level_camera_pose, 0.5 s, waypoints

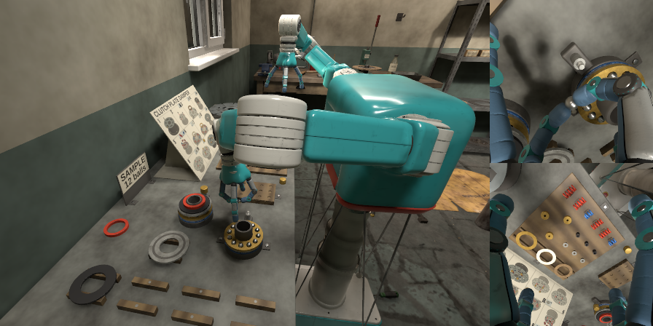R 163 214 992, 0 100 0, -12 0 -99, 126, tips 0 -72 123, 71 0 123, 0 71 123, -71 0 123. L -13 441 521, 14 98 -17, 98 -16 -8, 8, tips 0 11 110, 82 0 119, 0 -10 110, -80 0 119. Camera 1366, 0 51 86, 100 -1 0
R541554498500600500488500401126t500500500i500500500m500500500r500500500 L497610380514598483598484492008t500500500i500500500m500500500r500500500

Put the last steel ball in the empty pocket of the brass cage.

L497616369516596476596479483000t500498499i498500501m500503498r501500501
